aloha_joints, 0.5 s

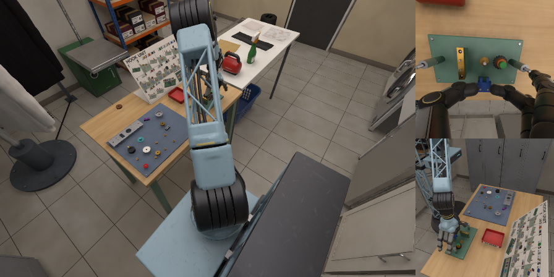R joints 42 53 -17 85 17 42 26, 520 -625 57, 0 -5 -100, -2 -100 5, 20, tips 0 -24 158, 30 100 173, 0 20 160, -30 100 174. Torso joints 579. Base. Camera -16 144 863, 36 -47 -81, -80 -60 0
[0.734, 0.917, -0.295, 1.491, 0.303, 0.734, 0.454, 0.13, 0.000, -0.024, 0.158, 0.030, 0.100, 0.173, 0.000, 0.020, 0.160, -0.030, 0.100, 0.174, 0.579, 0.000, 0.000, 0.000]

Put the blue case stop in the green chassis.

[0.734, 0.919, -0.295, 1.492, 0.303, 0.732, 0.454, 0.14, 0.000, -0.025, 0.158, 0.030, 0.100, 0.173, 0.000, 0.021, 0.160, -0.030, 0.101, 0.174, 0.579, 0.000, 0.000, 0.000]
